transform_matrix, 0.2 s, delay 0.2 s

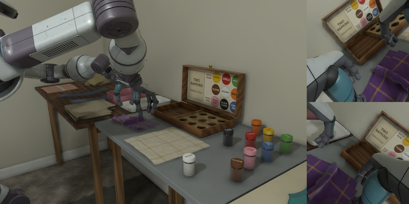R 719 -186 86, 0 -1 -100, 99 17 0, 42, tips 21 27 153, 30 89 155, 6 90 154. L 725 11 89, 0 -1 -100, -96 29 -1, 41, tips 22 -28 153, 30 -89 155, 6 -90 155. Base. Camera 23 -1224 497, 56 78 -28, 81 -59 -4
right matrix: -0.171 0.985 -0.001 0.719 0.985 0.171 -0.006 -0.186 -0.005 -0.002 -1.000 0.086; gripper: 0.042; thumb: 0.021 0.027 0.153; index: 0.030 0.089 0.155; middle: 0.006 0.090 0.154
left matrix: -0.286 -0.958 0.005 0.725 -0.958 0.286 -0.007 0.011 0.005 -0.007 -1.000 0.089; gripper: 0.041; thumb: 0.022 -0.028 0.153; index: 0.030 -0.089 0.155; middle: 0.006 -0.090 0.155
base: 0.000 0.000 0.000

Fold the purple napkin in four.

right matrix: -0.131 0.991 0.003 0.722 0.991 0.131 -0.004 -0.184 -0.005 0.003 -1.000 0.064; gripper: 0.036; thumb: 0.021 0.031 0.153; index: 0.030 0.085 0.154; middle: 0.006 0.088 0.154
left matrix: -0.121 -0.993 0.005 0.717 -0.993 0.121 0.000 0.002 -0.001 -0.005 -1.000 0.065; gripper: 0.036; thumb: 0.022 -0.032 0.153; index: 0.030 -0.086 0.154; middle: 0.006 -0.088 0.155
